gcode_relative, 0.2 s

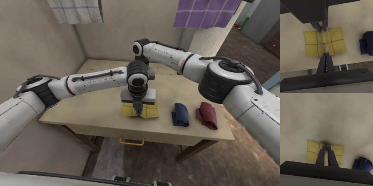R 537 39 832, -11 0 -99, -1 -100 1, 12. L 422 39 833, 11 0 -99, -1 -100 0, 3. Base. Head 6 49. Camera 148 8 1287, 66 7 -75, 10 -100 0

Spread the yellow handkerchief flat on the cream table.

T1 G91 G1 X0.0 Y0.1 Z18.2 A0.0 B0.0 C0.0 S6.1
T2 G91 G1 X0.1 Y0.1 Z18.4 A0.0 B0.0 C0.0 S5.1
